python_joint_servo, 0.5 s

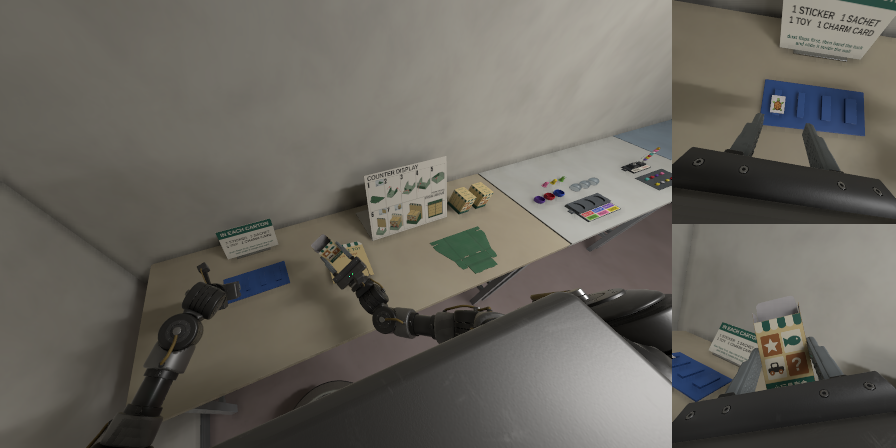R joints 11 24 -62 75 46 24 -172, 542 -160 984, 89 39 25, 23 -84 48, 60. L joints 12 17 -28 96 -11 -69 38, 560 205 916, 55 0 -83, -6 -100 -5, 55. Torso joints 941. Base. Camera 123 -26 1634, 62 -22 -75, -34 -94 0
right.servo_j([0.188, 0.418, -1.082, 1.301, 0.810, 0.420, -2.995])
right.gripper.move(0.060)
left.servo_j([0.217, 0.298, -0.490, 1.679, -0.194, -1.209, 0.667])
left.gripper.move(0.055)
torso.move(0.941)
base.move(0.000, 0.000, 0.000)

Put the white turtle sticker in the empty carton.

right.servo_j([0.187, 0.418, -1.083, 1.302, 0.811, 0.420, -2.996])
right.gripper.move(0.058)
left.servo_j([0.242, 0.278, -0.521, 1.464, -0.094, -1.039, 0.682])
